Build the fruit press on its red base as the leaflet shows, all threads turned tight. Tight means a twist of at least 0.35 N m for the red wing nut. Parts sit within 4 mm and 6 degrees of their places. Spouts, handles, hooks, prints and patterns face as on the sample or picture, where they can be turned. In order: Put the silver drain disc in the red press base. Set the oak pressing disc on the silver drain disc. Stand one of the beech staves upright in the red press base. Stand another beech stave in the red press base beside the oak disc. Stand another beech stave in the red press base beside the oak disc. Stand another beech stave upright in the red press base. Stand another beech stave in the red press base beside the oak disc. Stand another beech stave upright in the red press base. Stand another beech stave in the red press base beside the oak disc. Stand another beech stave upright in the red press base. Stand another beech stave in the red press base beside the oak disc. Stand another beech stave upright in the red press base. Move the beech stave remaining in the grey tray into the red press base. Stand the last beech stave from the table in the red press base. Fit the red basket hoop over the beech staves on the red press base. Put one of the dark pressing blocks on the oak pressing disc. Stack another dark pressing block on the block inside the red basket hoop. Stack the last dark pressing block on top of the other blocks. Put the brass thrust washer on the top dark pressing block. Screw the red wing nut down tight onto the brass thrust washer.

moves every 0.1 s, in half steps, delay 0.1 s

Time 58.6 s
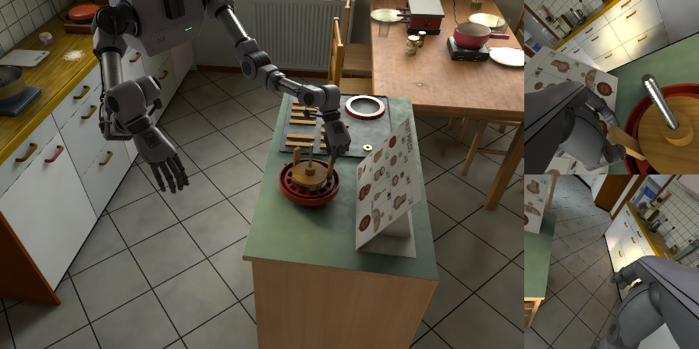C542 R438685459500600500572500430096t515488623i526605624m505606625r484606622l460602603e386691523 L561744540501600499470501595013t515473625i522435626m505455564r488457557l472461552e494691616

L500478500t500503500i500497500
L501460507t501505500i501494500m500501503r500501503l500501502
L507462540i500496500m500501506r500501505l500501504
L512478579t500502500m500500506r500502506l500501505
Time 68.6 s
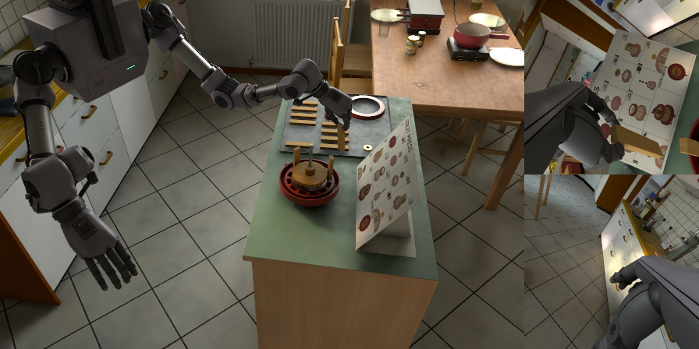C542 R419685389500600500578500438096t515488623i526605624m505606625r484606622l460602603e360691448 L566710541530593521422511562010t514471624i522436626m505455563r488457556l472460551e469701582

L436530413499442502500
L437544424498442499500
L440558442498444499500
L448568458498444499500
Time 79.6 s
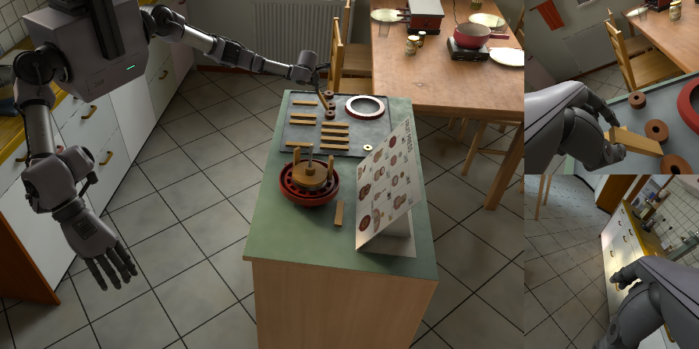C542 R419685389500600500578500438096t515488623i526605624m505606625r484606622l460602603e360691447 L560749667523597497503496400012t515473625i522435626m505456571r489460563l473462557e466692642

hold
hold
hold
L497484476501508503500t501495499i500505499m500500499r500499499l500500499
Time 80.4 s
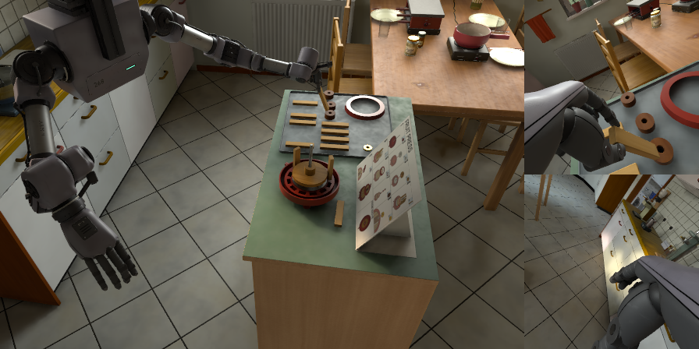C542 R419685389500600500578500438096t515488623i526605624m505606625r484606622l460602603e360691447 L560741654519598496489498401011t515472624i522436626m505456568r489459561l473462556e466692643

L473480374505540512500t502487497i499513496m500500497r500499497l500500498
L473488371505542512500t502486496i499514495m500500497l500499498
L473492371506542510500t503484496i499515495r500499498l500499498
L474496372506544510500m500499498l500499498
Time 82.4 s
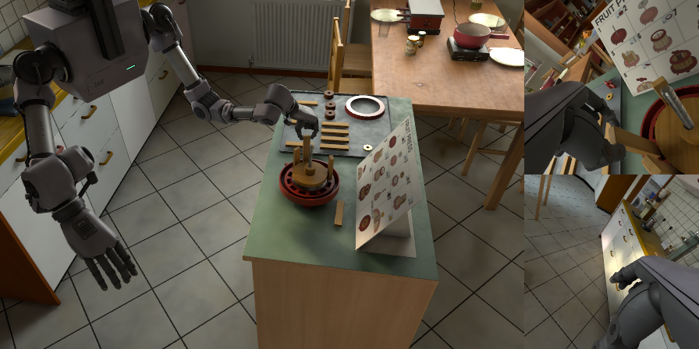C542 R419685389500600500578500438096t515488623i526605624m505606625r484606622l460602603e360691447 L540735561502599511404504473011t515472625i522436626m505455564r488457557l472460552e448716586

L499520497499498497500
L500506500
hold
hold
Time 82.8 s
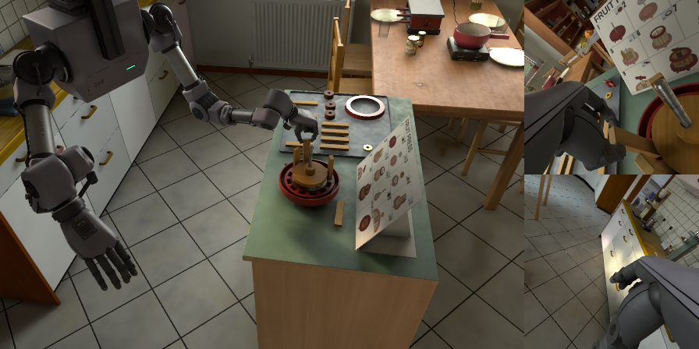C542 R419685389500600500578500438096t515488623i526605624m505606625r484606622l460602603e360691447 L539738561503599511404506472011t515472625i522436626m505455564r488457557l472460552e446717586

hold
L501502503
L500506504501500503500
L500508504
L501510503
L500510500
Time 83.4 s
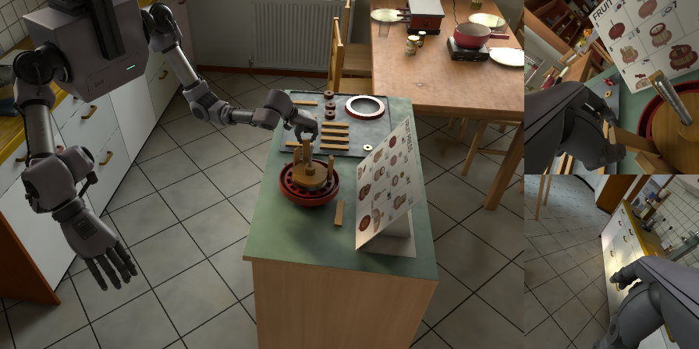C542 R419685389500600500578500438096t515488623i526605624m505606625r484606622l460602603e360691447 L539739561502599511404505472011t515472625i522436626m505455564r488457557l472460552e446717587

L499510497
L501508494
L502508492
L502508492
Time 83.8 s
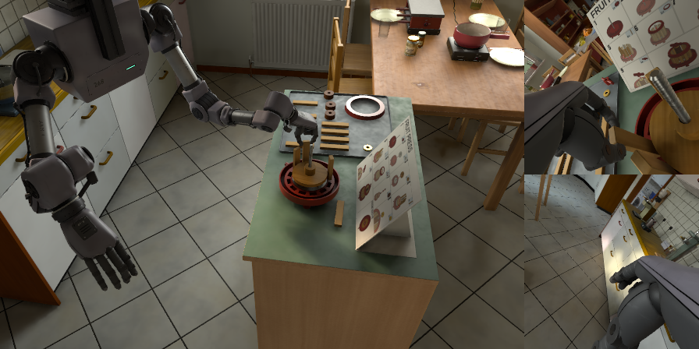C542 R419685389500600500578500438096t515488623i526605624m505606625r484606622l460602603e360691447 L539741561502599511404505472011t515472625i522436626m505455564r488457557l472460552e446717586

L499508493
L499510493
L501510494
hold
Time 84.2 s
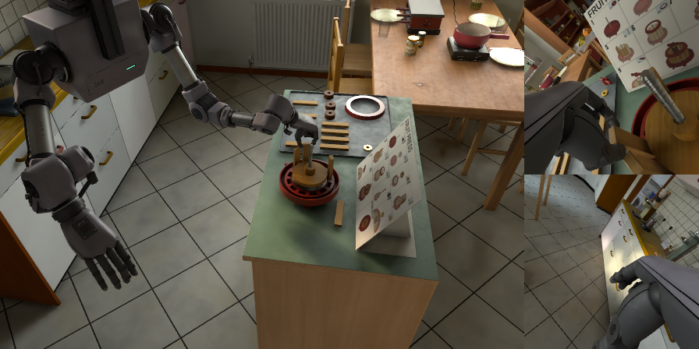C542 R419685389500600500578500438096t515488623i526605624m505606625r484606622l460602603e360691447 L539743559502599511404505472011t515472625i522436626m505455564r488457557l472460552e446717585

L500502500
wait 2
L500502500t500494499i499505499
Lt500498500i500502500
L500502500t500501500i500499500
L500498500
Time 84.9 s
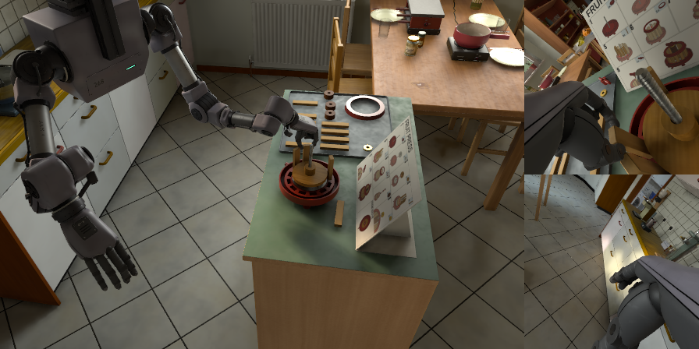C542 R419685389500600500578500438096t515488623i526605624m505606625r484606622l460602603e360691447 L540744559502599511404505472012t515472625i522435626m505455564r488457557l472460552e445717585

L499482502t500501500i500499500
L498466508498496499500t500501500i500499500
L499480538496486500500t500503500i500497500
L496506573494474499500t500505500i500496500m500501503r500501503l500501502
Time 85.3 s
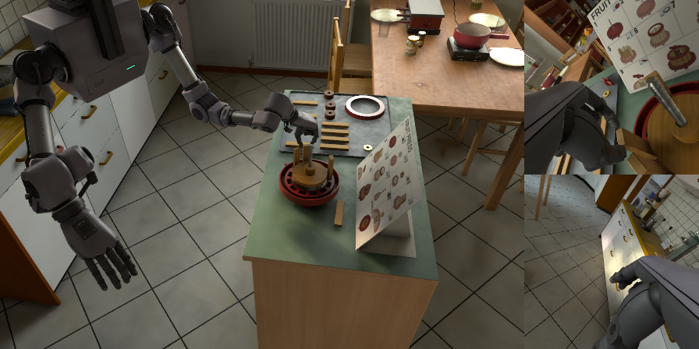C542 R419685389500600500578500438096t515488623i526605624m505606625r484606622l460602603e360691447 L539740560502599510405505470014t515474625i522434626m505455564r488457557l472460552e446717585

L494524602492464498500m500501506r500501505l500501504
L493532613489458499500i500498500m500501507r500502506l500501505
L494534615488456498500m500500506r500501505l500501504
L493534617489456496500m500500504r500501504l500501504
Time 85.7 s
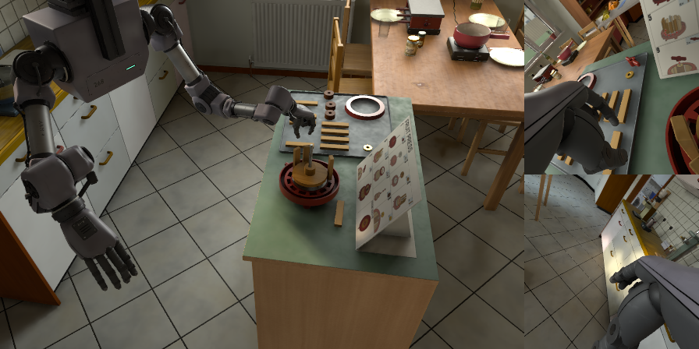C542 R419685389500600500578500438096t515488623i526605624m505606625r484606622l460602603e360691447 L538745581501600503416503445020t515478625i523430626m505457571r489459563l473461556e447718601

L491534616491456495500t500500499
L490534613491458495500
L490536613490458492500m500500501
L488538617490456492500
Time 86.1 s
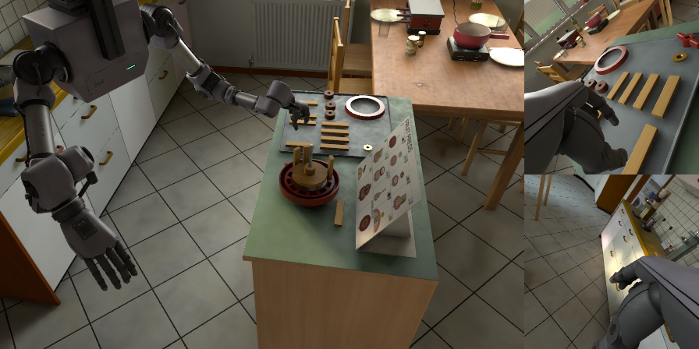C542 R419685389500600500578500438096t515488623i526605624m505606625r484606622l460602603e360691447 L536753606505600496438500422020t515478624i523430626m505456573r489460566l473462559e446715623

L487538611492456493500
L484540612493456492500
L485540610494458490500
L486540613494456490500
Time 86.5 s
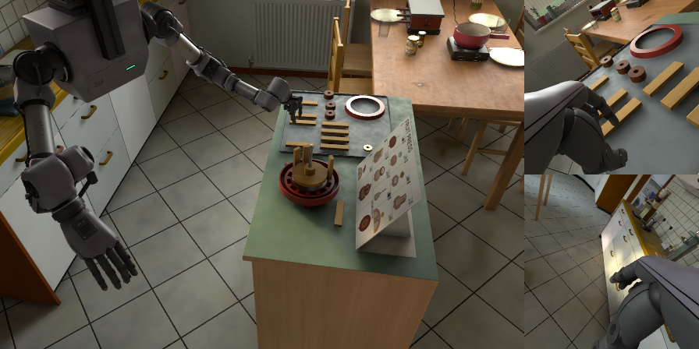C542 R419685389500600500578500438096t515488623i526605624m505606625r484606622l460602603e360691447 L534761630513599493466498406020t515478624i523430626m505456574r489460566l473462559e444708642

L490538609496458491500
L492538603496460491500
L492532580498468492500
L494524556498478495500
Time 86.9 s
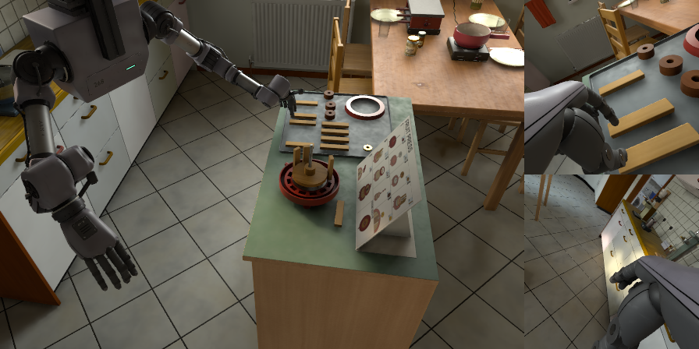C542 R419685389500600500578500438096t515488623i526605624m505606625r484606622l460602603e360691447 L532769652521598495495496400020t515478624i523430626m505456574r489460566l473462559e444701652

L496514528499488497500
hold
hold
hold
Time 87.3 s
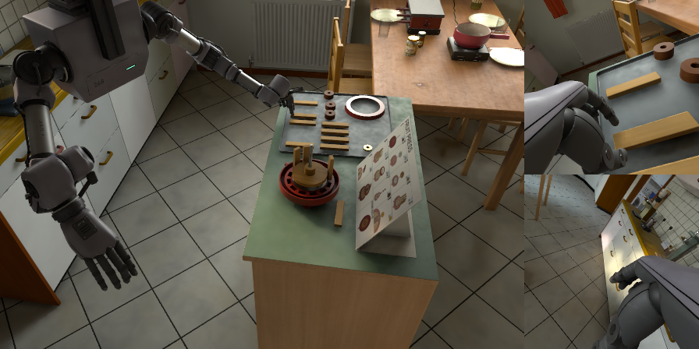C542 R419685389500600500578500438096t515488623i526605624m505606625r484606622l460602603e360691447 L531772658524597496503495400020t515478624i523430626m505456574r489460566l473462559e444700654

hold
hold
L501500498
hold
hold
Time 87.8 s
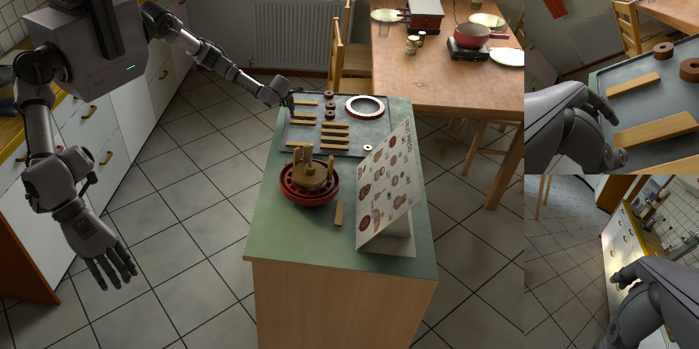C542 R419685389500600500578500438096t515488623i526605624m505606625r484606622l460602603e360691447 L531772658524597496503496400020t515478624i523430626m505456574r489460566l473462559e444700653

hold
L498516499i500503500
L497532501501500498500t500496501i499506500
L496528498
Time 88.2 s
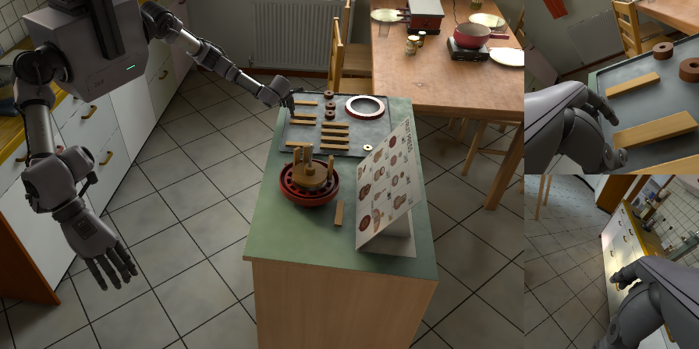C542 R419685389500600500578500438096t515488623i526605624m505606625r484606622l460602603e360691447 L532773658524597497503496400020t515478624i523430626m505456574r489460566l473462559e444701652

L500512500t500496500i499506499
L500506500t500495500i499507500
L501508498t500494500
Lt501497500i500501500
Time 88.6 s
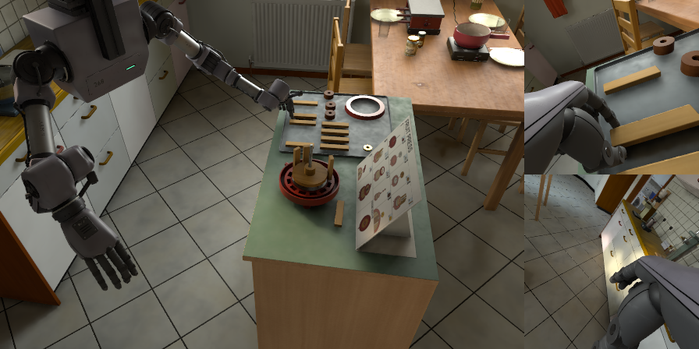C542 R419685389500600500578500438096t515488623i526605624m505606625r484606622l460602603e360691447 L531776658524597497503496400014t515475625i522436626m505456574r489460566l473462559e443703650

L499506497t501496499i500503499m500500499
L504482497i500503498m500500498r500500498l500500498
L511452497t501494499i500506499m500500497
L530424496t500495499r500500498l500500498
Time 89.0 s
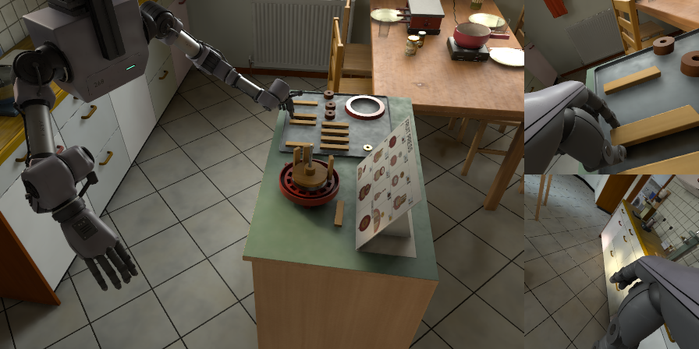C542 R419685389500600500578500438096t515488623i526605624m505606625r484606622l460602603e360691447 L531775657524597497503496400012t515474625i522437626m505456573r489460565l473462559e444702651

L544416495
L562422491
L574436490
L586452488
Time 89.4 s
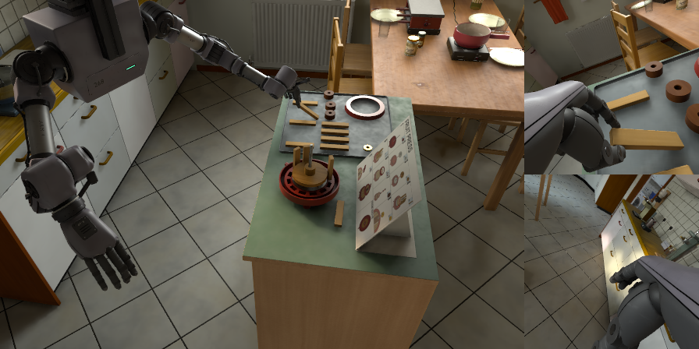C542 R419685389500600500578500438096t515488623i526605624m505606625r484606622l460602603e360691447 L540759656524597497503496400012t514474625i522437627m505456571r489460563l473462557e451695654

L589464487
L571468487
L546468491
L522480498
